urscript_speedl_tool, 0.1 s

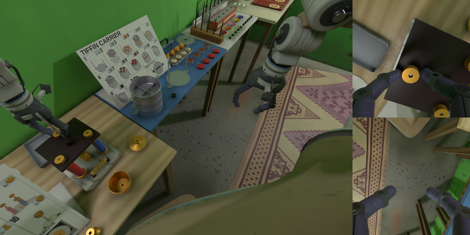R 234 404 337, -9 100 2, -91 -9 40, 45, tips 0 -31 146, 0 31 147. L -385 446 263, 0 100 0, 99 0 -10, 27, tips 0 22 146, 0 -21 147. Base. Camera 624, 0 81 59, 100 0 0

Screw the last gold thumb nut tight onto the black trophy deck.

speedl(in_tool([0.000, 0.000, 0.000, 0.00, 0.00, 0.00]), a=5) # right
rq_move(164) # right
set_thumb([0.000, 0.000, 0.000]) # right
set_index([0.000, 0.000, 0.000]) # right
speedl(in_tool([0.003, 0.003, 0.000, 0.00, 0.00, -0.96]), a=5) # left
rq_move(199) # left
set_thumb([0.000, 0.000, 0.000]) # left
set_index([0.000, 0.000, 0.000]) # left
set_base([0.000, 0.000, 0.00])
